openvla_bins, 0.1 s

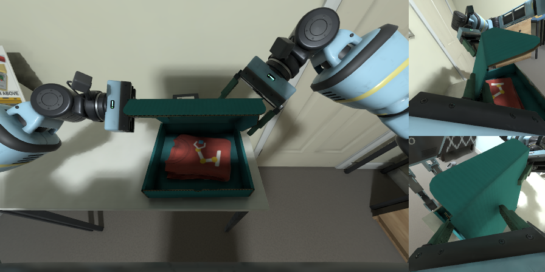R 76 -49 335, -64 71 30, -72 -69 8, 98. L -100 -64 341, 98 2 22, 0 100 -9, 9. Base. Head 0 49. Camera 424, 0 -66 -75

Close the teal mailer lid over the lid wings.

128 130 128 129 127 128 226 128 130 128 131 128 128 12 128 128 128 128 128
